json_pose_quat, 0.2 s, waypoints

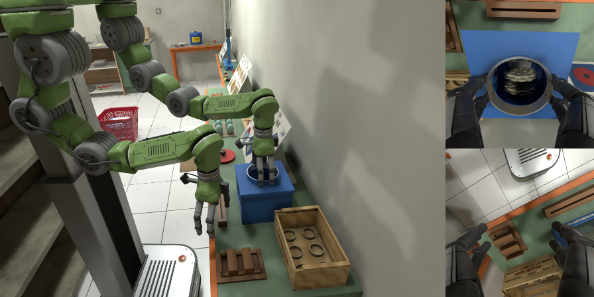R 406 -230 131, 1 0 -100, 30 95 0, 108, tips 18 -62 146, 18 62 147, -18 62 147, -18 -62 147. L 561 -44 154, 0 0 -100, -13 99 0, 96, tips 19 55 147, 18 -57 148, -18 -56 148, -18 56 148. Base. Camera 504 -793 699, -9 86 -51, 100 6 -6
{"right": {"position": [0.406, -0.230, 0.131], "rotation": [0.005, 0.151, 0.989, 0.001], "gripper": 0.108, "thumb": [0.018, -0.062, 0.146], "index": [0.018, 0.062, 0.147], "middle": [-0.018, 0.062, 0.147], "ring": [-0.018, -0.062, 0.147]}, "left": {"position": [0.561, -0.044, 0.154], "rotation": [0.002, -0.063, 0.998, -0.001], "gripper": 0.096, "thumb": [0.019, 0.055, 0.147], "index": [0.018, -0.057, 0.148], "middle": [-0.018, -0.056, 0.148], "ring": [-0.018, 0.056, 0.148]}, "base": [0.000, 0.000, 0.000]}

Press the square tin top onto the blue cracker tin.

{"right": {"position": [0.407, -0.230, 0.130], "rotation": [0.004, 0.151, 0.989, 0.001], "middle": [-0.018, 0.061, 0.147]}, "left": {"position": [0.560, -0.043, 0.139], "rotation": [-0.001, -0.063, 0.998, 0.000], "gripper": 0.081, "thumb": [0.018, 0.021, 0.144], "index": [0.020, -0.009, 0.142], "middle": [-0.018, -0.009, 0.142], "ring": [-0.018, 0.009, 0.142]}}
